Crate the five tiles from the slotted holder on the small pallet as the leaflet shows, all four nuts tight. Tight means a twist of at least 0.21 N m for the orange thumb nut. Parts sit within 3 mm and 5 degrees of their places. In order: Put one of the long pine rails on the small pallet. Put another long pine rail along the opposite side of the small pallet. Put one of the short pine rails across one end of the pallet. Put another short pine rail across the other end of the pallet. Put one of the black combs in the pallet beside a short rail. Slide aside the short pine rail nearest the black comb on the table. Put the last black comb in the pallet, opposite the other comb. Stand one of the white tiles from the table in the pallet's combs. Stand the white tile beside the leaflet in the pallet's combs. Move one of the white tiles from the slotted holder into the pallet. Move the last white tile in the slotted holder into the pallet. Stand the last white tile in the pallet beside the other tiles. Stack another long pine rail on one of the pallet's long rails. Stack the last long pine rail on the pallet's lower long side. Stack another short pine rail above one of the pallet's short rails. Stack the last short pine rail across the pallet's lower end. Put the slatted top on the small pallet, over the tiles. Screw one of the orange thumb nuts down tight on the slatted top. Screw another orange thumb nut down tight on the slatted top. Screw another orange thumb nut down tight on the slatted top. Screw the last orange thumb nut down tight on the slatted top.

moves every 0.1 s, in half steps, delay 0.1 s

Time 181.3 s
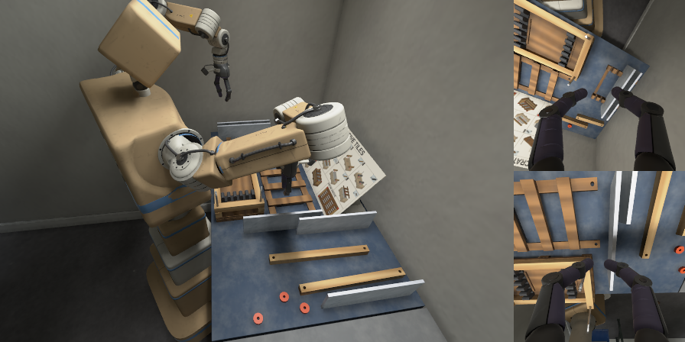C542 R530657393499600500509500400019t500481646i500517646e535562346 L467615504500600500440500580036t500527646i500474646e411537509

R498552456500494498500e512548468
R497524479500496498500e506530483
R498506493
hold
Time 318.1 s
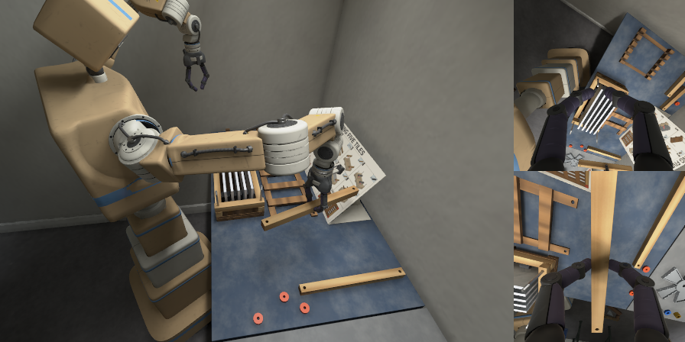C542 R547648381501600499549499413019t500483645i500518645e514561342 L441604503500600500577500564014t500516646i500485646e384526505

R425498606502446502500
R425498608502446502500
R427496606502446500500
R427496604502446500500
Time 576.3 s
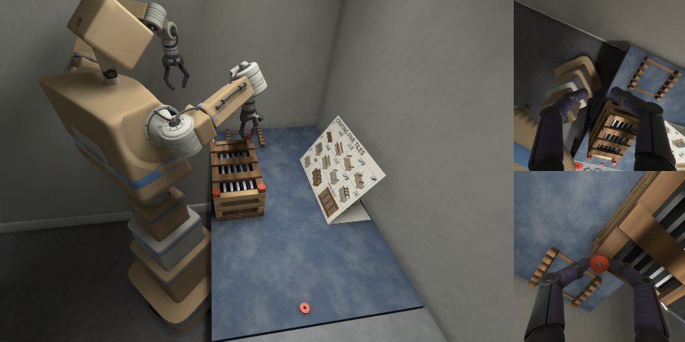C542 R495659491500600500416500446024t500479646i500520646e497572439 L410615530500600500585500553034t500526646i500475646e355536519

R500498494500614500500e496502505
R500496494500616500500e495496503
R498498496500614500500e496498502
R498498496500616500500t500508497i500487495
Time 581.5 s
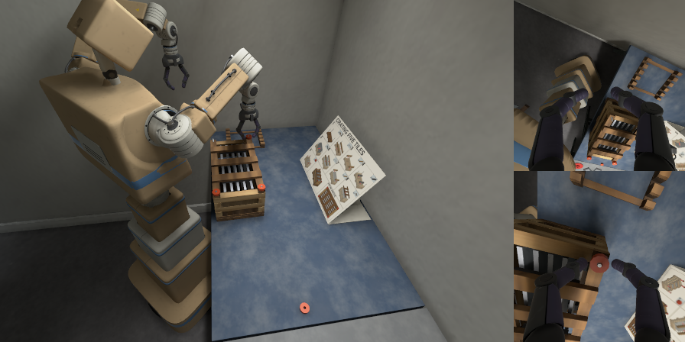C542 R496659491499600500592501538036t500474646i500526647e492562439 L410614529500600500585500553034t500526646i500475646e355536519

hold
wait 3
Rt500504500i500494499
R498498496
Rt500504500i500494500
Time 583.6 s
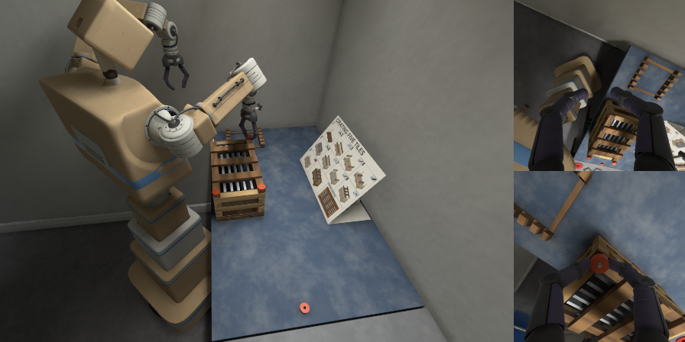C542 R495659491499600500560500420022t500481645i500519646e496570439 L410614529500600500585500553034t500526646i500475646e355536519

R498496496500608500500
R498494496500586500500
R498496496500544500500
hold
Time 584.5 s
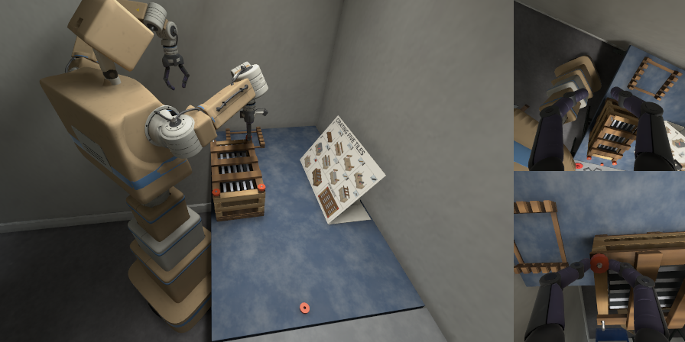C542 R496659491499600500497500400022t500481645i500519646e497572439 L410614529500600500585500553034t500526646i500475646e355536519

R498494496500606500500e495502506
R498496496499606502500e493498505
R498496496499608502500
R498494496500610500500e496504505
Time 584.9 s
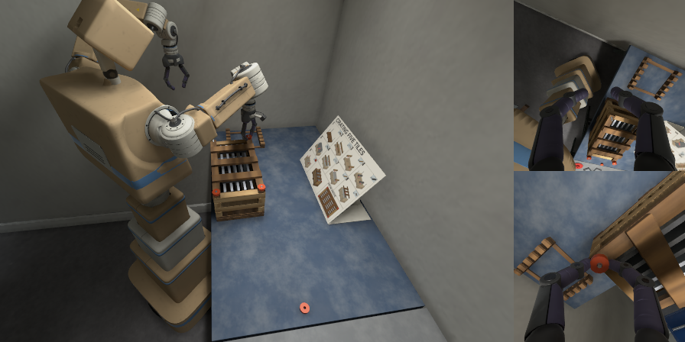C542 R496659491499600500430499429022t500481645i500519646e497572439 L410614529500600500585500553034t500526646i500475646e355536519

R498494496500608500500e496502505
R498494496500608500500e496502505
R498494496500608500500e497502503
R498494496500608500500e492498506
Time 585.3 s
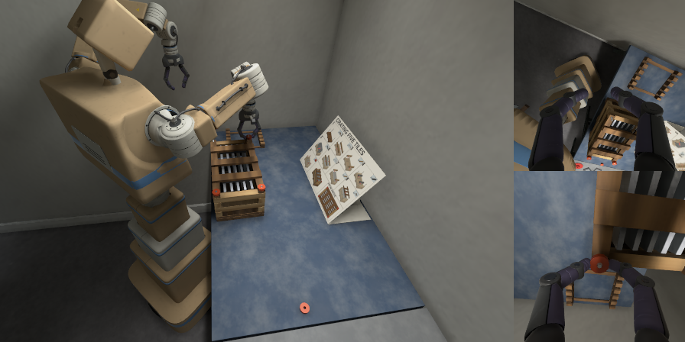C542 R496659491499600500400499498022t500481645i500519646e498572439 L410614529500600500585500553034t500526646i500475646e355536519

R498494496500608500500
R498494496500608500500e497504503
R498494496499610502500e493498505
R498494496499604502500
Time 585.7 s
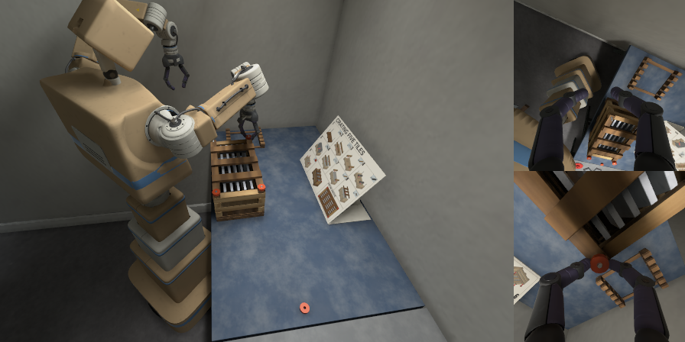C542 R496659491500600500426500567022t500481645i500520646e498572439 L410614529500600500585500553034t500526646i500475646e355536519

R498496496501470498500e496504505
hold
hold
hold
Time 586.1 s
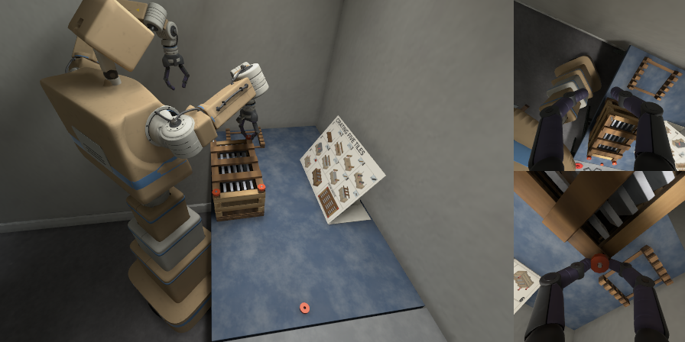C542 R496659491500600501418500557021t500481645i500519646e498572439 L410614529500600500585500553034t500526646i500475646e355536519

hold
R498496496500514500500
R498496496500530500500e495502506
R498496496500538500500
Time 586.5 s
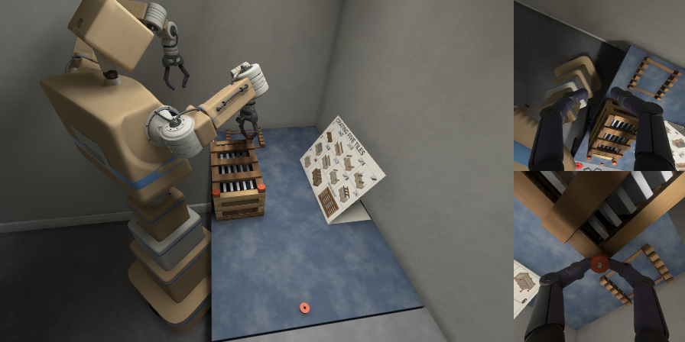C542 R496659491500600501424500565021t500481645i500519646e498572439 L410614529500600500585500553034t500526646i500475646e355536519

R498496496500540500500
R498498496500540500500
R498496496500536500500e495498503
R498496496500526500500
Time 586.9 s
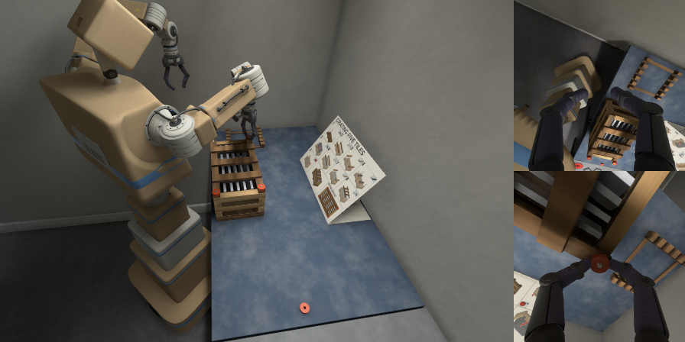C542 R496659491500600501444499583022t500481645i500520646e498573439 L410614529500600500585500553034t500526646i500475646e355536519

hold
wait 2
Rt500513495i500479492
Rt500499500i500499500
Rt500498500i500502500
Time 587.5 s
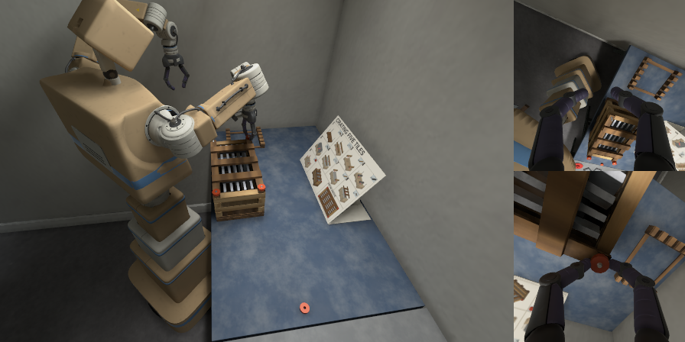C542 R496659491500600501447499585024t500480645i500521646e498572439 L410614529500600500585500553034t500526646i500475646e355536519

Rt500497500i500503500
Rt500498500
hold
hold
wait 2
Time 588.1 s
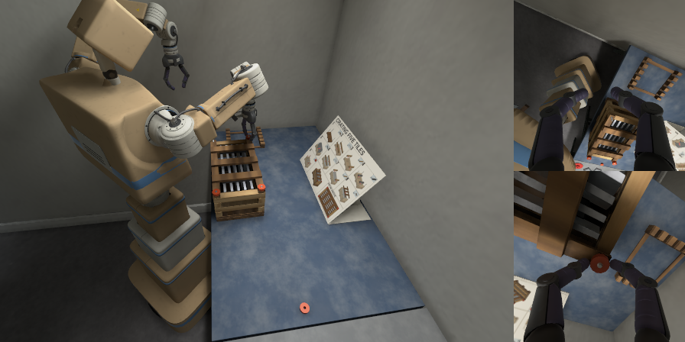C542 R496659491500600501448500585030t500477645i500523646e498572439 L410614529500600500585500553034t500526646i500475646e355536519

hold
R498484499t500499500i500501500
R498470499t500498501i500502500e492480501
R498458496e489466498
R498456496e489470498
R498470496t500499500e490480499
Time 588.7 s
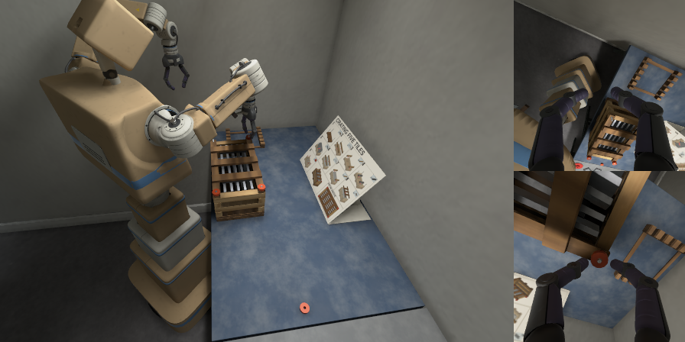C542 R496653491500600501448499585033t500475646i500525647e497566438 L410614529500600500585500553034t500526646i500475646e355536519

R500486497e495498503
Re496504505
hold
hold
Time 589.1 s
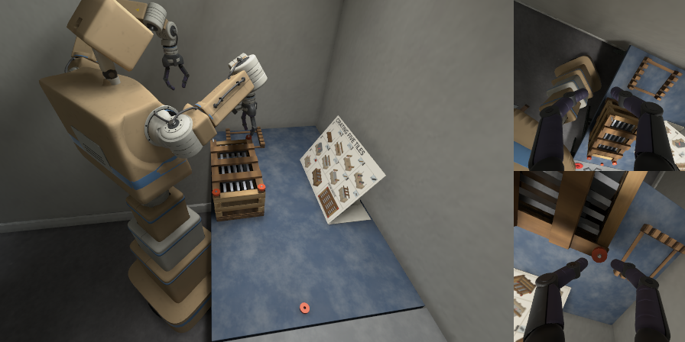C542 R496651491500600501448500585034t500474646i500525647e496566438 L410614529500600500585500553034t500526646i500475646e355536519

B500500499
B498496492
B494490479
B489483464
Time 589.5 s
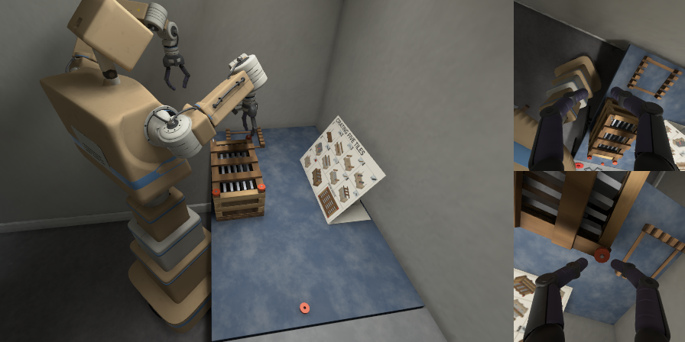C542 R498651487500600500450500587034t500474646i500525647e497566433 L413615528500600499586500551034t500526646i500475646e359536518

B485476450
B482471439
B479467430
B477465426
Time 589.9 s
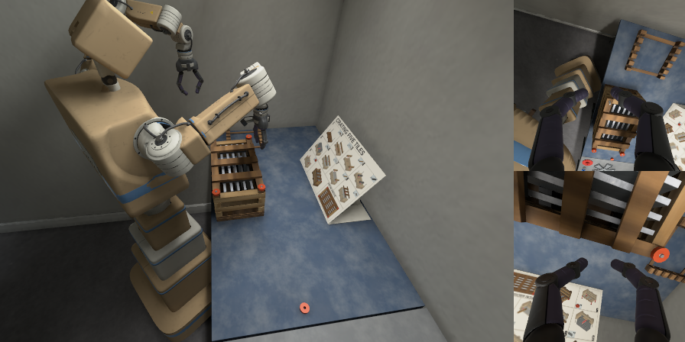C542 R512651455500600501465499594034t500474646i500525647e502565402 L435614509500600500593500536034t500526646i500475646e379536510

B477464424
B477466426
R496498498 B479468430
B482472440
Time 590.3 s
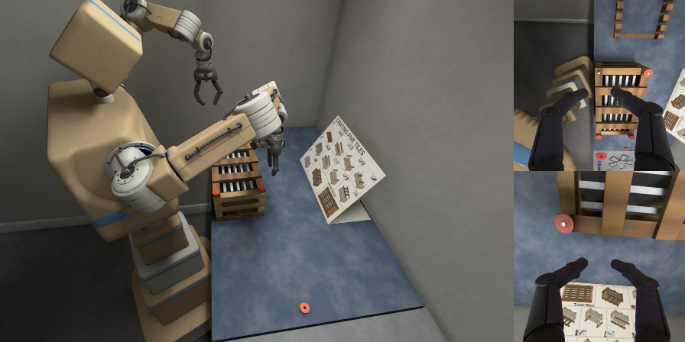C542 R521651414500600501485499599034t500474646i500525647e500565365 L457614482500600500599500516034t500526646i500475646e402536495

B486476451
B490483465
B494491481
hold
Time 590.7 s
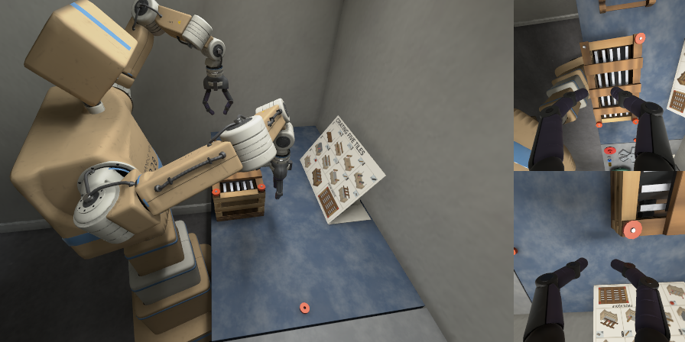C542 R522651392500600501496499600034t500474646i500525647e496566346 L466614467500600500600500505034t500526646i500475646e413536486

hold
hold
hold
hold
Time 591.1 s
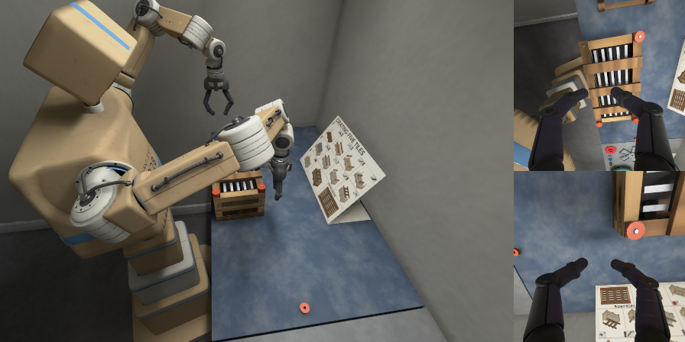C542 R522651393500600500496500600034t500474646i500525647e496566346 L466614468500600500600500505034t500526646i500475646e413536485

hold
hold
R499498496500498500500t500499500i500501500
R503498474500492500500t500497500i500503500
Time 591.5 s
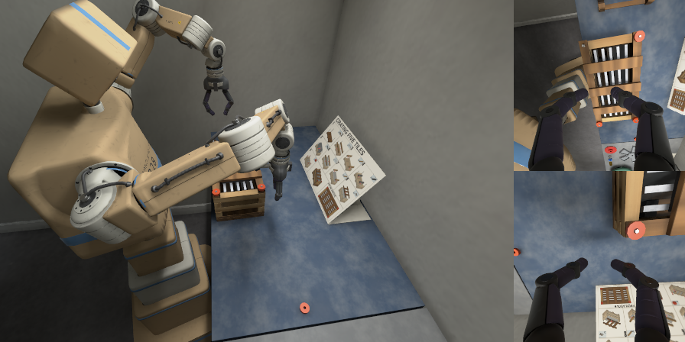C542 R522651393500600500495500600035t500474646i500526647e496566346 L466614468500600500600500505034t500526646i500475646e413536485

R509498447500482500500
R517496416500470500500
R525496391500462500500
R529496381500458500500
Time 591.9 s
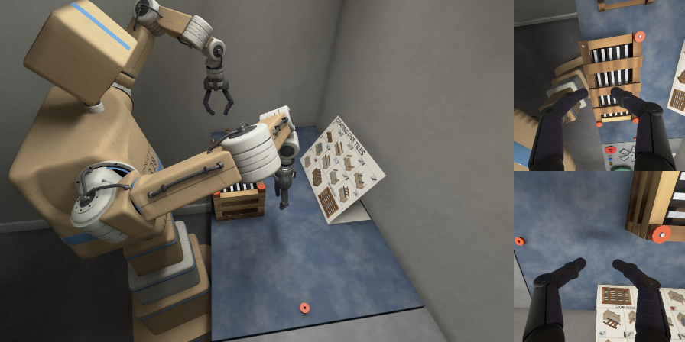C542 R526650378501600501477499597040t500471646i500528647e500563331 L466614468500600500600500505034t500526646i500475646e413536486

R527498379500456502500
R527498381498456500500e496488420
R527498381498458500500
R528496383498458500500e493504427
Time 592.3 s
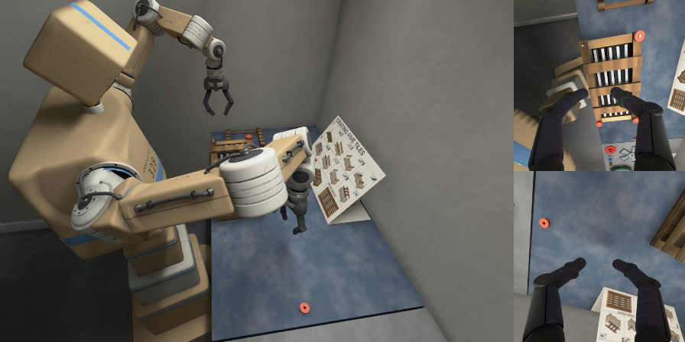C542 R532651353500600501448499586040t500471646i500528647e499561312 L466614467500600500600500505034t500526646i500475646e413536485

R529496381498456500500
R528498383498456500500
R526500385498458500500e489512447
R524506395498462500500e491518455
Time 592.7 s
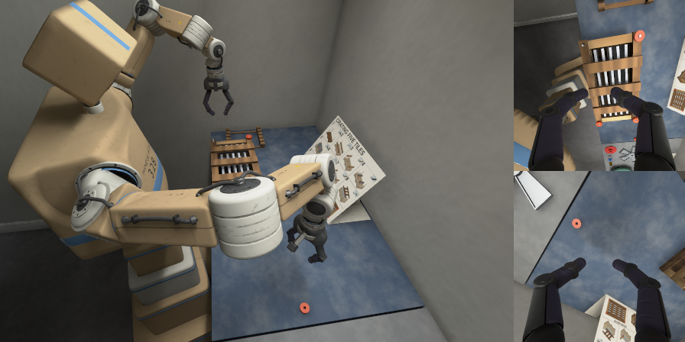C542 R538651329500600501425499566040t500471646i500528647e497563297 L466614467500600500600500505034t500526646i500475646e413536486

R520516412498466500500e497528467
R515538440498476500500e504536480
R508562461498484500500e510548490
R502580480e513556497
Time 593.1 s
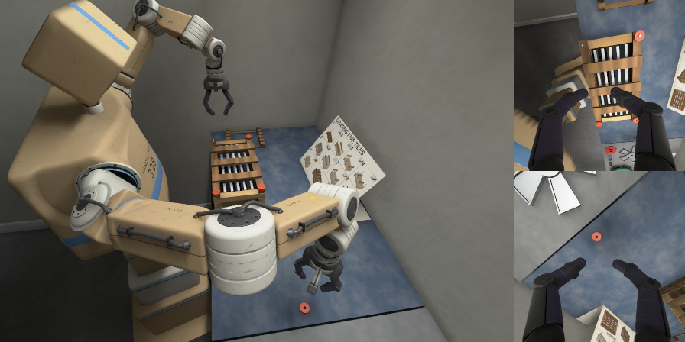C542 R542659315499600501414499551040t500471646i500528647e497570291 L466614467500600500600500505034t500526646i500475646e413536486

R499590494e516568503
R498594502500500498500e514568509
R496592501e510570510
R496572501
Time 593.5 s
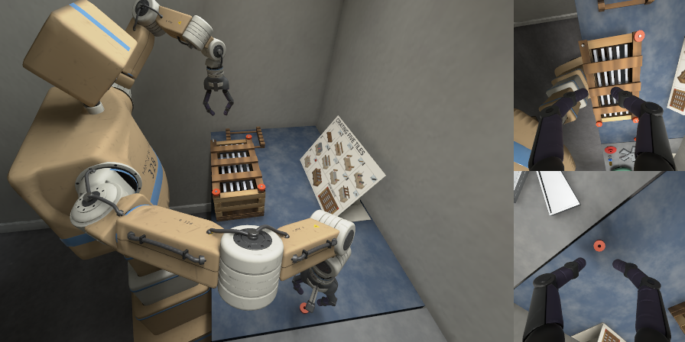C542 R542678314499600500414499550040t500471646i500528647e499584292 L466614467500600500600500505034t500526646i500475646e413536485

R496552501
R497526504
hold
hold
